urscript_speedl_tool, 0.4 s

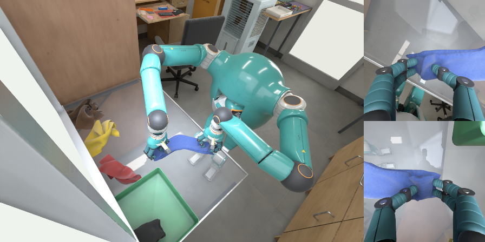R -26 716 380, 0 100 1, -74 0 -67, 29, tips 0 -22 144, 12 24 145, -12 23 145. L 213 715 420, 0 100 0, -96 0 29, 29, tips 0 23 144, 12 -22 145, -12 -24 146. Base. Camera 1574, 9 78 62, 99 -12 0

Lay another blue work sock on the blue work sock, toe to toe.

speedl(in_tool([0.000, 0.007, 0.000, 0.00, 0.00, 0.00]), a=5) # right
rq_move(236) # right
set_thumb([0.000, 0.000, 0.003]) # right
set_index([0.000, 0.000, 0.002]) # right
set_middle([0.000, -0.004, 0.004]) # right
speedl(in_tool([0.002, -0.006, 0.002, 0.00, 0.00, 0.00]), a=5) # left
rq_move(246) # left
set_thumb([0.000, -0.006, 0.003]) # left
set_index([0.000, 0.010, 0.002]) # left
set_middle([0.000, 0.010, 0.003]) # left
set_base([0.000, 0.000, 0.000])
